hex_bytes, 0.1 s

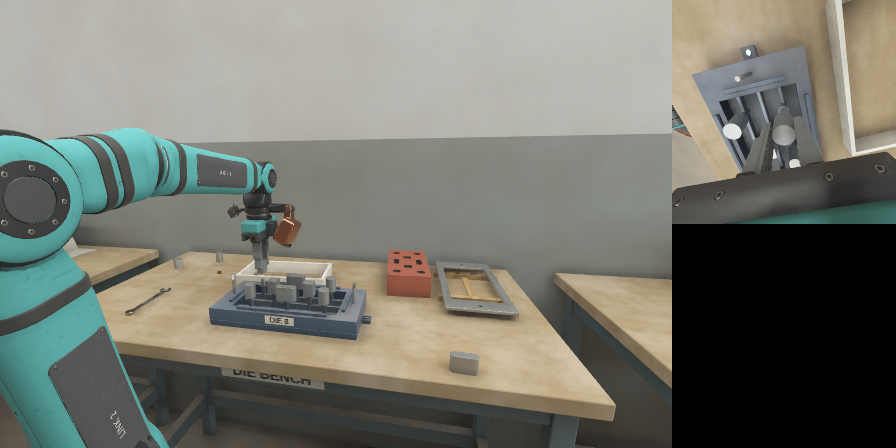R -201 286 834, 0 100 0, 22 0 98, 25. Camera 408, 0 21 98, 100 1 0

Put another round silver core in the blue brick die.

7F97FF842800800800FDC
